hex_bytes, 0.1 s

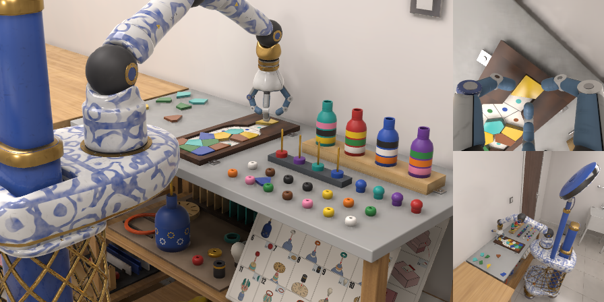R 120 679 2012, 2 100 9, 77 4 -63, 46, tips 0 -31 133, 26 16 133, -27 16 133. Base. Camera 708, 0 36 93, 100 0 0

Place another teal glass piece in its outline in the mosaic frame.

8047FD7F4800800800ACC800800800800800800800800800800800800
